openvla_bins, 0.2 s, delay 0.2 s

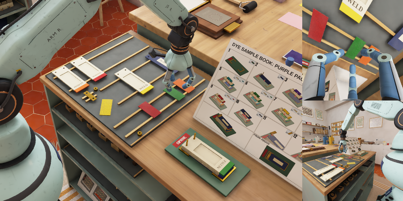R 88 -60 1230, -3 72 70, 69 -49 54, 48, tips 0 -32 147, 28 16 147, -27 16 147. Base. Camera 880, 3 -72 -70

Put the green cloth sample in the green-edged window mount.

129 128 129 128 128 128 86 128 128 128 128 128 128 128 128 128 128 128 128
